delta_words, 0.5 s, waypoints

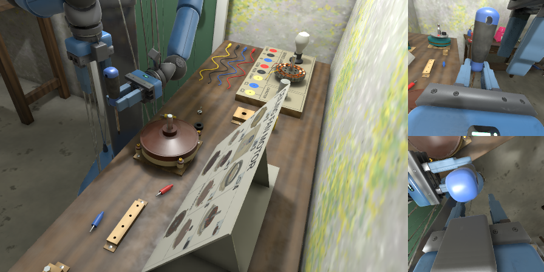R -245 406 655, 0 100 0, -61 0 -79, 55. L -193 439 623, -61 6 -79, -79 0 61, 26. Base. Camera 1395, 5 65 76, 100 -8 0

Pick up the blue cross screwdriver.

R right 12 near 8 L right 0 tipaway 0 close 26 B500500500
